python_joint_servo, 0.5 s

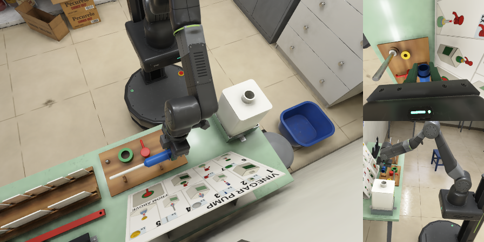R joints 9 47 74 -11 51 -90, 639 -190 862, 12 -17 -98, 99 -3 12, 29. Torso joints 392. Camera 829 -269 1546, -38 21 -90, 42 91 4
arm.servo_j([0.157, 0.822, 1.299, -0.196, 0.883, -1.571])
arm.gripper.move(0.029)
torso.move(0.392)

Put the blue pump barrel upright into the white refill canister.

arm.servo_j([0.243, 0.715, 1.098, 0.143, 1.228, -1.615])
arm.gripper.move(0.000)
